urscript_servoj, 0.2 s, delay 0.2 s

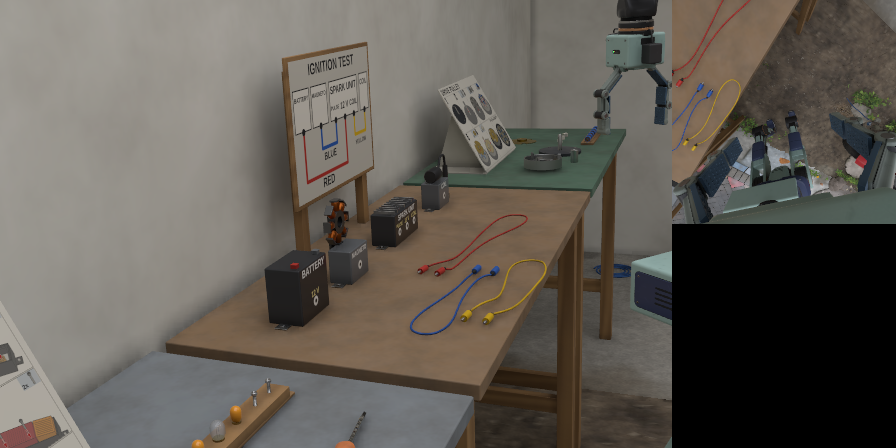R joints -6 3 -27 109 1 69 -22, 392 -136 1133, 0 0 -100, 0 -100 0, 138. Torso joints 372. Base. Camera -760 1063 1414, 87 -41 -27, -44 -89 -7
servoj([-0.0985, 0.0448, -0.4737, 1.8951, 0.0214, 1.2058, -0.3824])
rq_move(0)
set_torso([0.372])
set_base([0.000, 0.000, 0.0000])

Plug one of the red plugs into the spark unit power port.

servoj([-0.0976, 0.0478, -0.4744, 1.8931, 0.0229, 1.2062, -0.3844])
set_base([0.024, -0.029, 0.0861])
